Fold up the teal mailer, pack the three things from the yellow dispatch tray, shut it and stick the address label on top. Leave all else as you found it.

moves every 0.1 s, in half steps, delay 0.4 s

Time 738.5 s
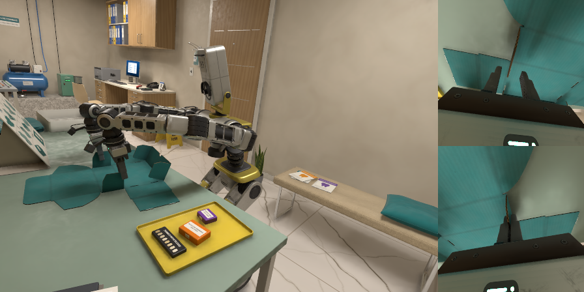C518 R382609496511599508444500583002e411564554 L422605453516598511444500583040e485552453

R514488511474500540500
R518490514469498545500
R520490514467498547500
R522494514468498549500
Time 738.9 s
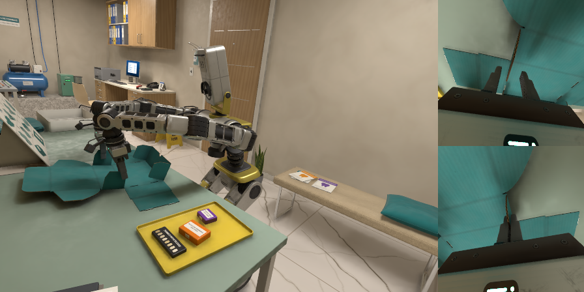C518 R384607497491599495444500583002e403561570 L422605453516598511444500583040e485552453

R522496512472498541500
R515498507483498523500e500494522
hold
hold
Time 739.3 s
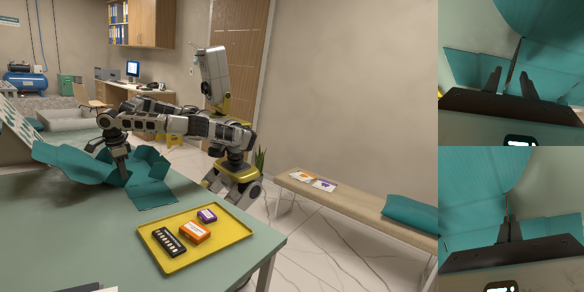C518 R388605500458587472444500583002e400560587 L422605453516598511444500583040e485552453

hold
L500500500500500500460
hold
hold
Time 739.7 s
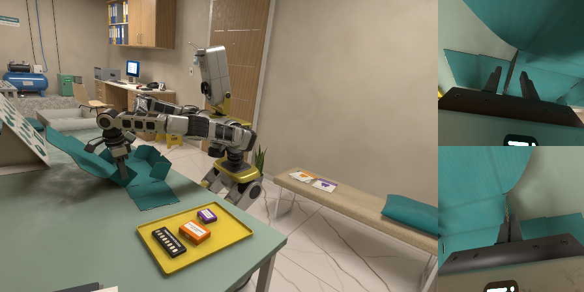C518 R390605501451580466444500583002e400559590 L422605453516598511444500583040e485552453

hold
hold
hold
R502496500500500502540 L502500502495500507500
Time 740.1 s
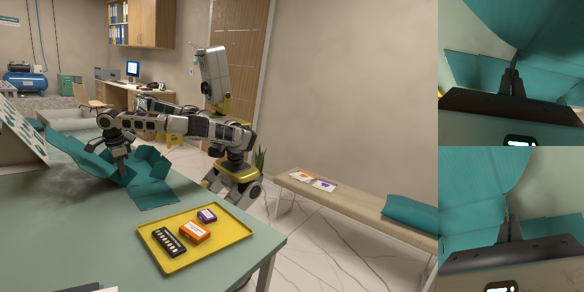C518 R390605501451580466444500583002e400559590 L422605453516598511444500583002e485552453

R507496503500500500500 L505500505489500514500
R529504518503500494500 L511502506481500527500
R551516534508500489500 L515502509475500536500
R567522543511500486500 L519506510471500543500
R578522548511500484500 L522510512466500549500
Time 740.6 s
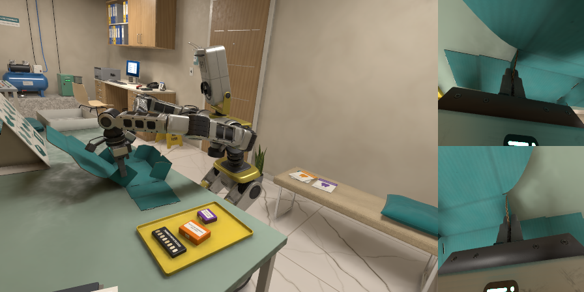C518 R390604501451580466444500583035e400558590 L423605454511599507444500583002e488551451

R564524541509500487500 L524514515466500551500
R531528520 L521516516469502547500e554478486
R505530505 L516518513475502536500e530486493
R496524499 L510518510486502522500e513498496
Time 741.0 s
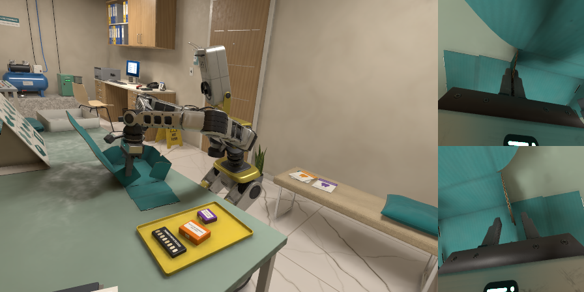C518 R404608510459587472443500583042e400559593 L426606456480597485443501582002e506544442

R485524493502500498500 L505516505494500509500
R467528483
R467530483 L502512502
R481524494
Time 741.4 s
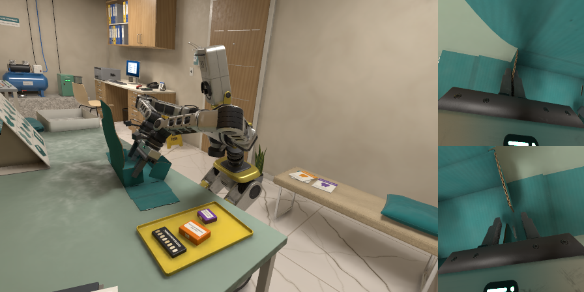C518 R408613513461588473444500583042e399560593 L430608458452582468444500583002e514540440

R494518501
hold
hold
R494514497
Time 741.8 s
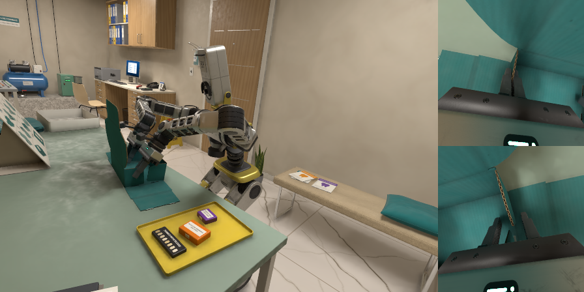C518 R403615509462589474444500583042e399562592 L430608459451580467443500582002e514540440

R489514494
hold
hold
hold
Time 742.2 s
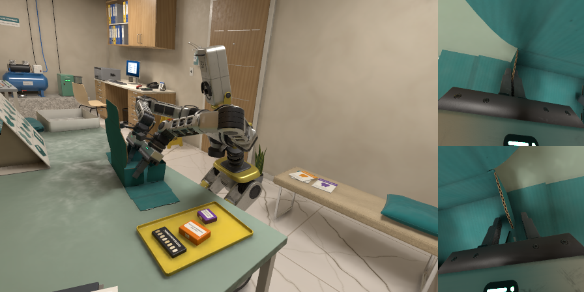C518 R402615509463589474444500583042e399562591 L430608459451580466443500582002e514540440

R500510500499500504460
R500510502499500504460
R500510502500498502460
hold
hold
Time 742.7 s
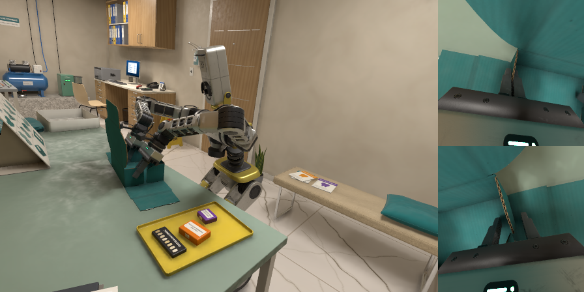C518 R401615509462589474444500583042e399562591 L430608459451580466443500582002e514540440

hold
L502508500503500496523
L504502503
L516472511
L535442519503500494500
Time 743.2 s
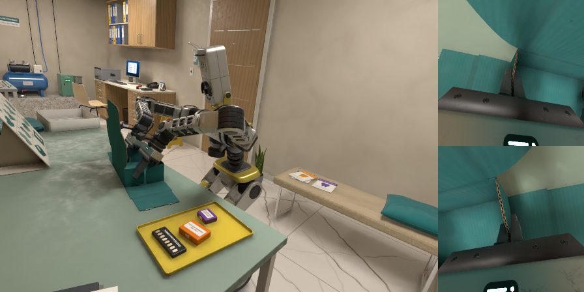C518 R401616509462589474444500583003e399562591 L430608459451581467444500583002e514540440

L549428507512500478500
L558432485526500460500
L568464442531500455500
L573500408528502459500
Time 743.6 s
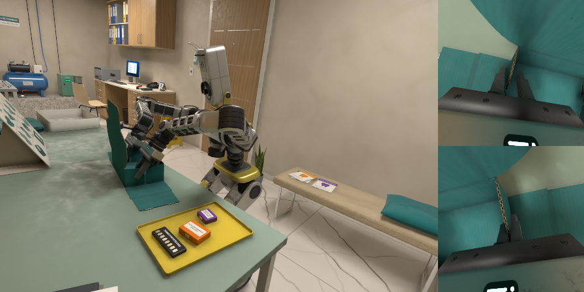C518 R401616509462589474444500583003e399562591 L433605461452582468444500583025e518538440

L550512430517502475500
L519506475506500491500
hold
hold
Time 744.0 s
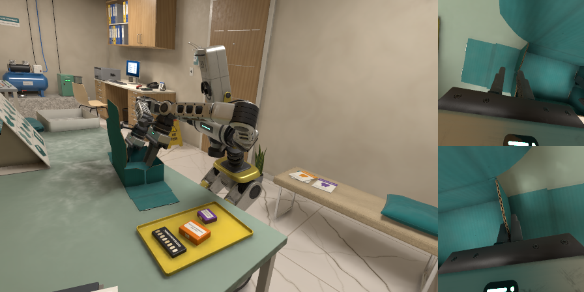C518 R401616509462589474444500583003e399562591 L446594453475595483443500582025e529540437

hold
hold
L498500500
L496500499
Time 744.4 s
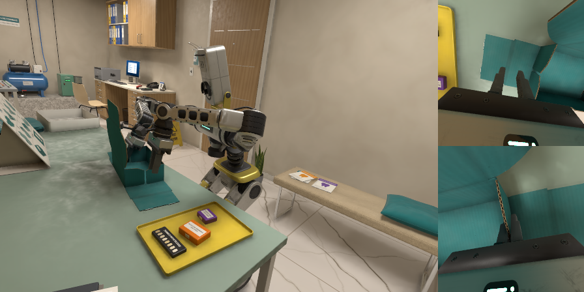C518 R401616509462589474444500583003e399562591 L451595447482598488444500583025e530541436

hold
hold
L500502500
Le501492504
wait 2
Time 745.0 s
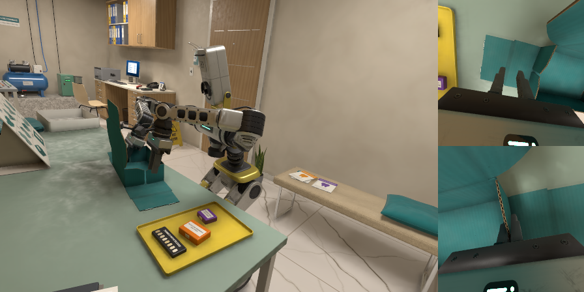C518 R401616509462589474444500583003e399562591 L450595447482598488444500583025e530541436

L526518458506500489475
L554538419514500478500
R500508498500500502500 L562556408517500477500
L553564423514500480500
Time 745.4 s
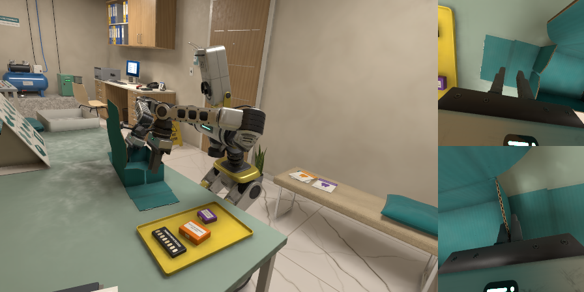C518 R401616509462589474444500583003e399562591 L450595447482598488444500583025e530540437

L537574444509500487500e510528490
L521578465e508526491
L509560485
L503536496
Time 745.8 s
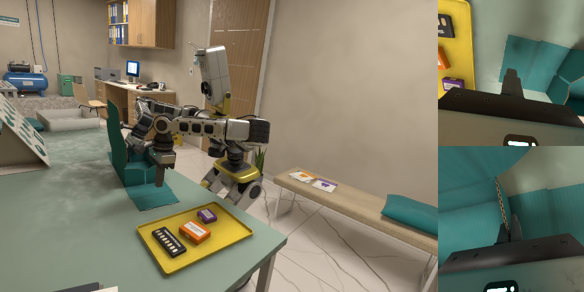C518 R401616509462589474444500583003e399562591 L462606430498600499444499583000e535549433

L498516502
hold
hold
L495502507
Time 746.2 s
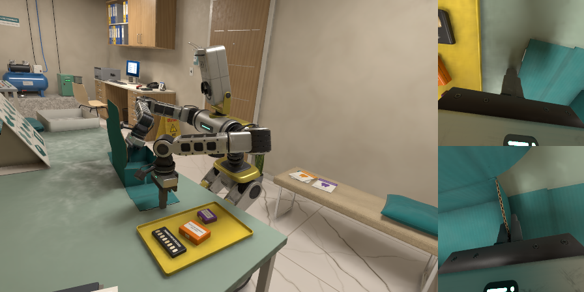C518 R401616509462589474444500583003e399562591 L465618426500600500444499583000e536553432

L491502513500502500500
L491500515
L494496509
L495484507
L492470509
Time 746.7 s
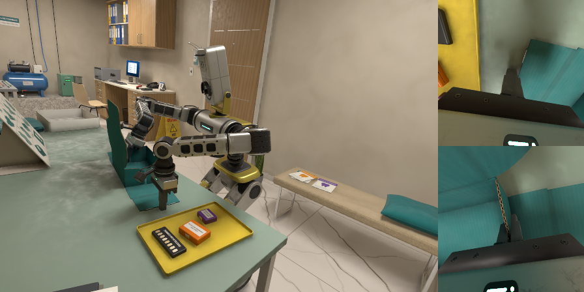C518 R401616509462589474444500583003e399562591 L464619426500600500444500583000e535553432

L490460512
L487456516
L486456522
L486470520
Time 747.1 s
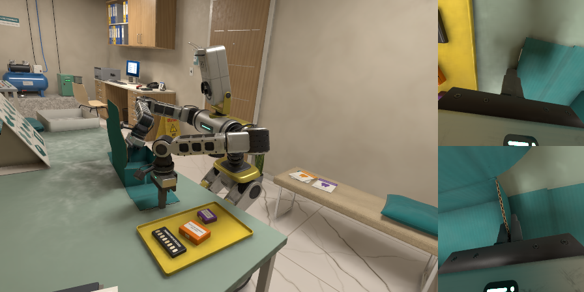C518 R401616509461589474444500583003e399562591 L464617428500600500444501583000e535552432

L503524494505500505500e513510496
L518576469511500508500e529534489
L512566480513500507500
R500508498 L495520505511500506500
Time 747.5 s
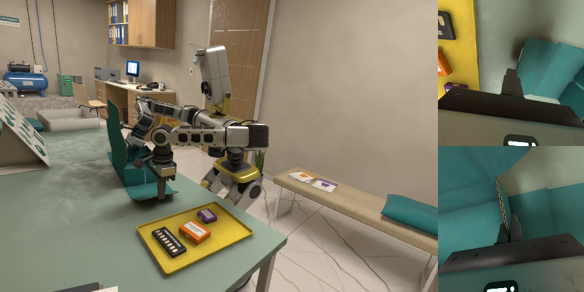C518 R401616509461589475445500583003e399562591 L462608430500600499444501583000e534549433

L486480520511500508500
L486462520512500510500
L483454527514502511500
L477454534515502509500
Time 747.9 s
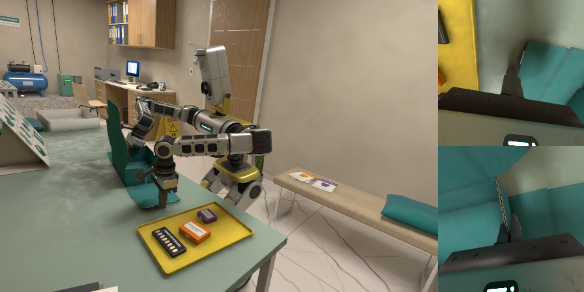C518 R401616509461588474444500583003e399562591 L464618427496600506445493583000e537554431

L474462542515502509500
L469472545515502509500
L469484547513502507500
L474488538509500506500
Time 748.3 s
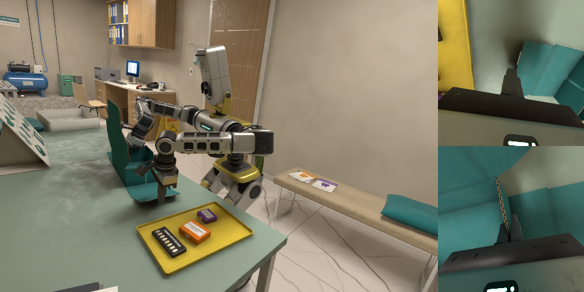C518 R401616509461588475445499583003e399562592 L462610431490598514445483582000e538553432

L485494524
hold
hold
hold
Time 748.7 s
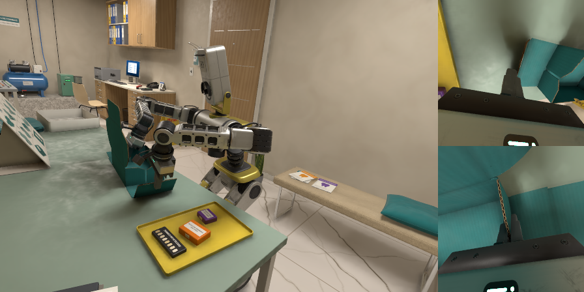C518 R400616509461588475445499583003e399562591 L456604439485596523447473580000e536552432

L502522498507500503540e511508498
L505542497515500509540e520522494
L505546497515498509535
L502536498513498509500
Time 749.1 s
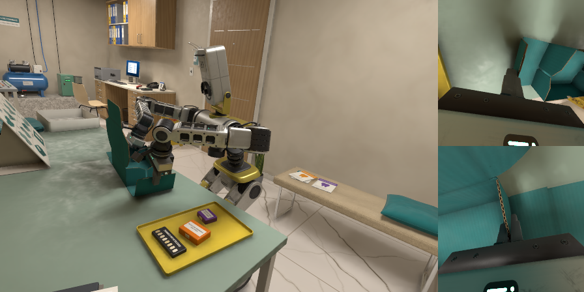C518 R401616509461588475445500583003e399562591 L455604441484596524447471580000e536552432

L497518507516500511500
L489502516522500514500
L483492525525500517500
L480488529529500520500
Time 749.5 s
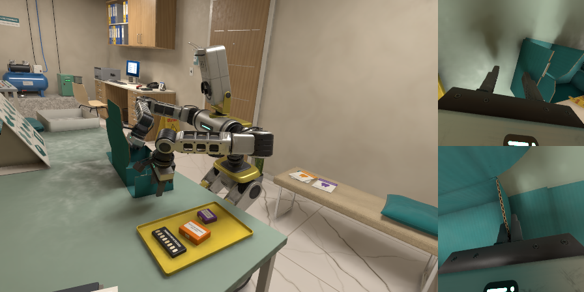C518 R401616509461588474444500583003e399562591 L456611441478592532448461576049e540557431

L475488536536500525500
L469486543541500528500
L466476549534500523500
L464466552524500515500e484500499
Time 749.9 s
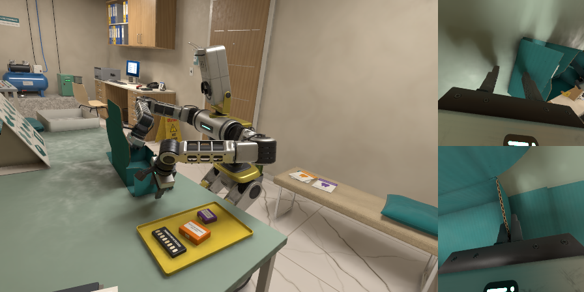C518 R401616509461588474444500583003e399562591 L453611445468582547454443568049e542562430

L464456552
L466452552498502500500
L463464556482502488500
L461484556465500479500
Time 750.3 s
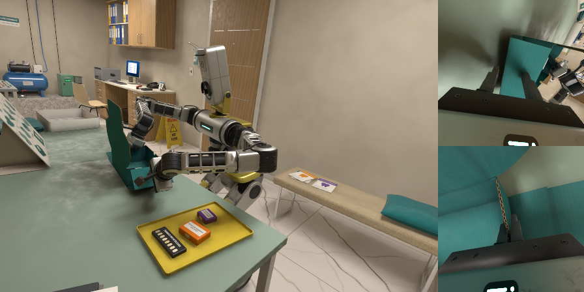C518 R401616509461588474444500583003e399562591 L447607454455561565466421550051e542566429

L470506539440496474500e430412527
L480520519420494472500e426392545
L485532503413490475500e421390562
L486544497416486484500
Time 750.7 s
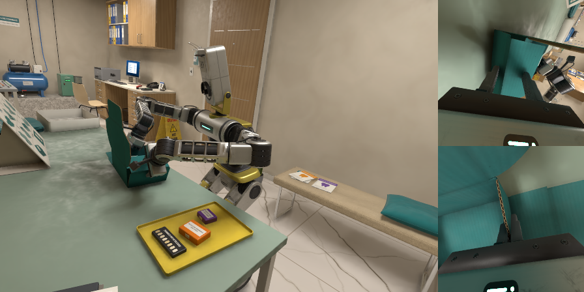C518 R401616509461588474444500583003e399562592 L439598466458567562463426556050e532557431

L490550488431488497500
L496552481452492507500e461474533
L504548476473494511500e488510498
L510540478488498510500e504528476
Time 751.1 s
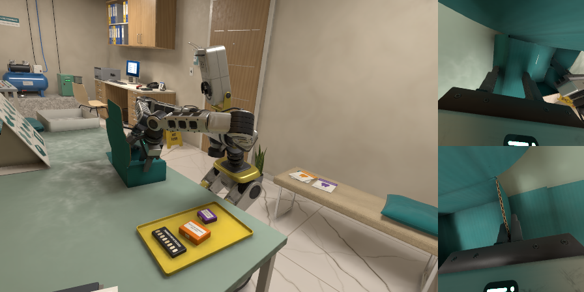C518 R401616509461588474444500583003e399562591 L435602469472595510448476582050e516534443

L507524483495500505500e508522481
L503510493
L501506496500500500500
hold
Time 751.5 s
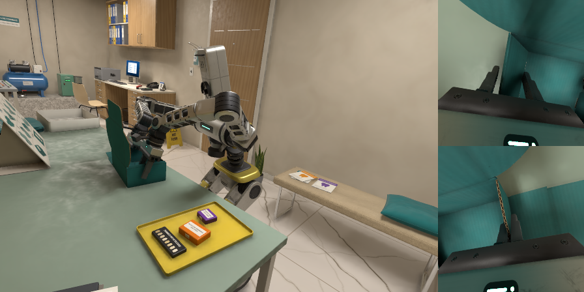C518 R401616509461588474444500583003e399562591 L435612466468592478444500583050e511534445

hold
L503502496500498498460
L503500496500500498460
L501498496498500500460
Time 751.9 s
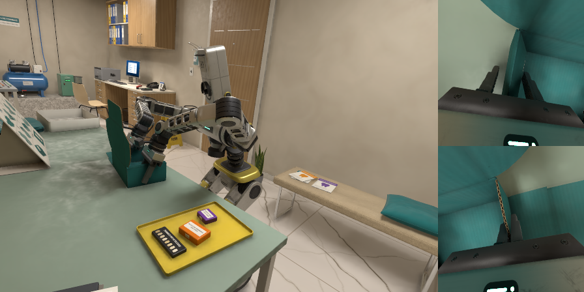C518 R401616509461588474444500583003e399562591 L435614465466591477444499583050e512535445

L501496496
hold
L501498496500500498482
hold
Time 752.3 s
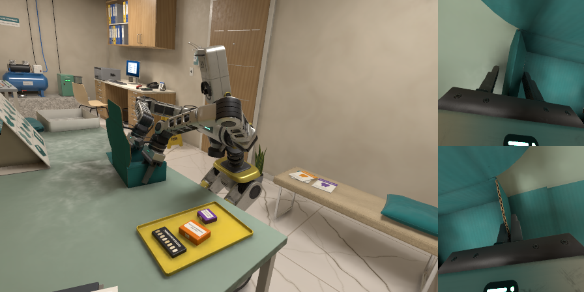C518 R401616509461588474444500583003e399562591 L435614465466591478444499583050e512535445

hold
hold
hold
L497496506500502500495
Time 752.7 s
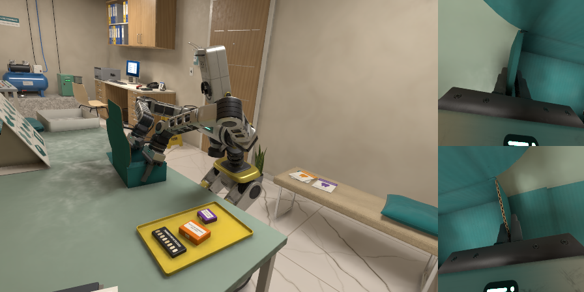C518 R401616509462588474444500583003e399562591 L436613463466591476443500582015e512535444

L497494506
L497494507502502500500
hold
L497496506
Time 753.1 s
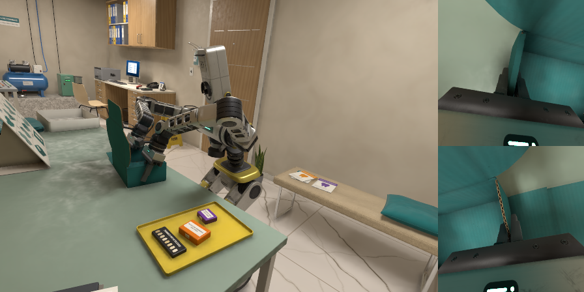C518 R401616509462588474444500583003e399562592 L436613463467591476443500582012e512534445

hold
hold
hold
L497494506
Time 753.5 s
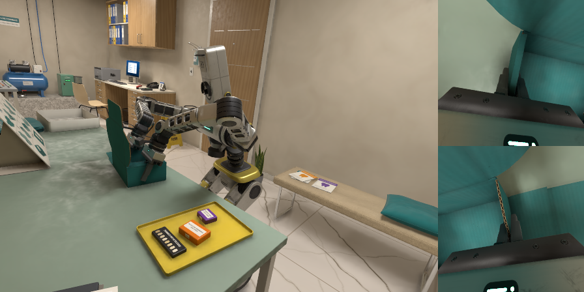C518 R401616509462588473444501583003e399563592 L436613463467591476443501582011e512534445

L497492506
hold
hold
hold
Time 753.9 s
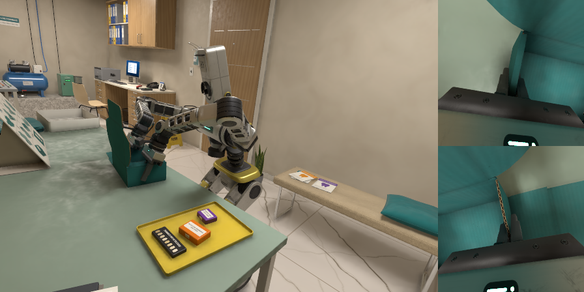C518 R401616509462588473444501583003e399563592 L436613463467591476443501582011e513534445

L497516506
L497534506
L497540506
L499542506e485524493
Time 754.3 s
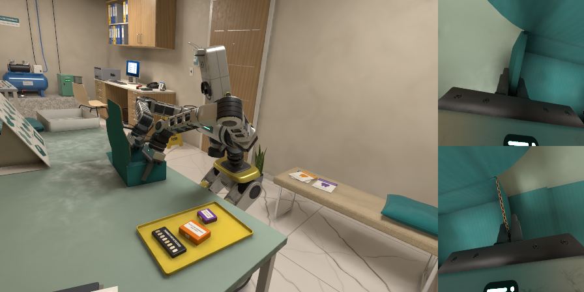C518 R401616509462588473444501583003e399563592 L436612463467591476443501582010e513534445

L499542506e485524493
hold
hold
hold
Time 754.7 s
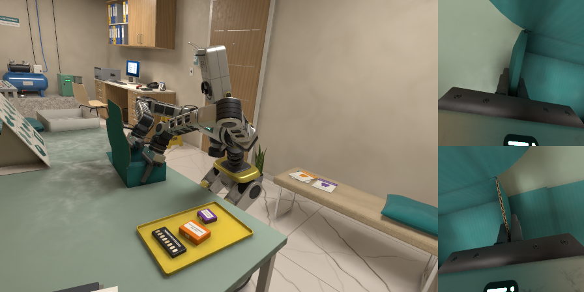C518 R401616509461588474444500583003e399562591 L436615463466591476443500582010e511536444

hold
hold
R498504498500500500522 L500534500493500497507
R500496498 L503532496487496491500
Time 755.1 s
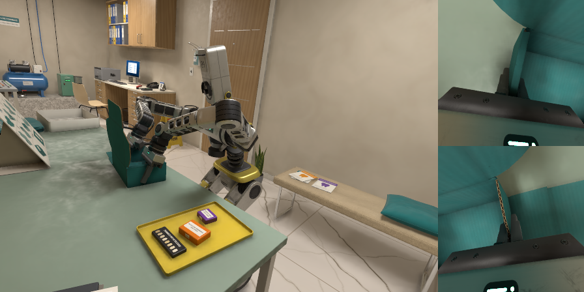C518 R401616509461588474444500583003e399562591 L436615464467591476442501582010e511537444

R507466503 L501530496489496494500
R516430513500498500500
R515402529507500487500
R505398548517500475500
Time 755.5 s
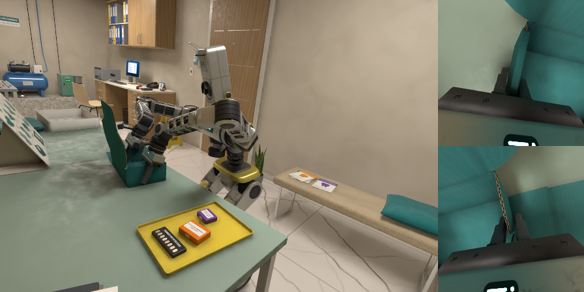C518 R401615509462589475444500583025e399562591 L437615463470592474442505581017e510536445

R463438587522500470500 L498528500
R430486613520500471500
R444506581512500480500e505514568
R478504528
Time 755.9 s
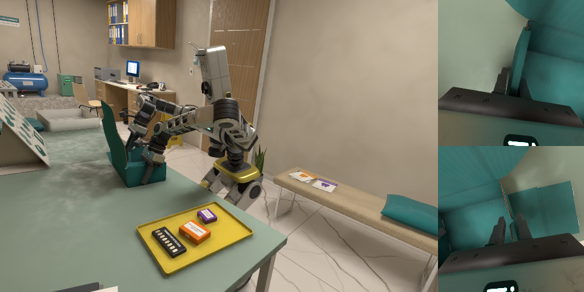C518 R404596516469593479444500583025e401554596 L437615463471592473442505581017e510536445

hold
hold
hold
R496504497
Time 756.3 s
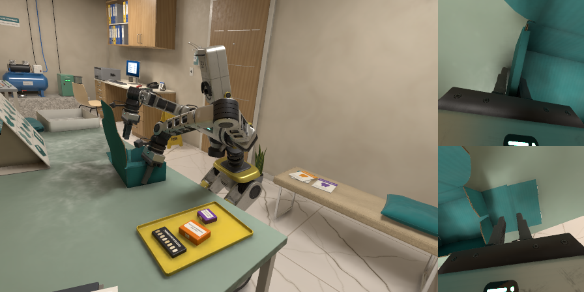C518 R395594532483598488444500583025e402556609 L437615463471592473442505582017e510536445

R494504497
R494504497
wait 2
R470522539508500489475
R442540579514500478500
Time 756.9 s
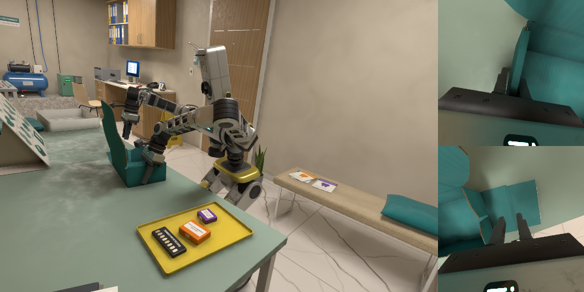C518 R394595531483598488444500583025e402556608 L437615463471592473442505581017e510536445

R436556592515500476500
R447564577514500480500
R461576554509500487500
R476578532
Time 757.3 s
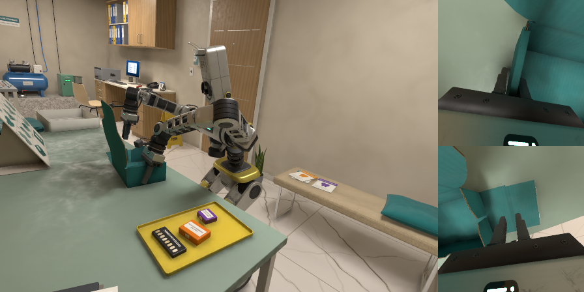C518 R390597537487599492444499583000e402559613 L437615463471592473442506581017e509536445

R487562514e504512513
R496540501502500500500e501504504
R498518498
hold
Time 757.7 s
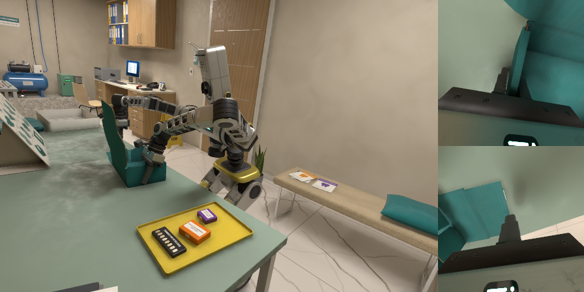C518 R380612552500600499444501583000e403566620 L437616463471592473442506581017e509536445

hold
R504504491
R508504481
R508502481
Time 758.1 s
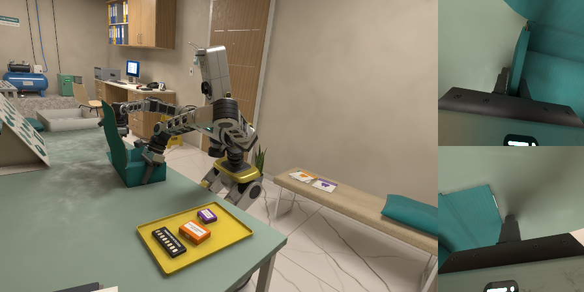C518 R380619553500600500444500583000e403567621 L437616463471592473442506581017e509536445

R504498489
R503486493
R504472491
R507462487
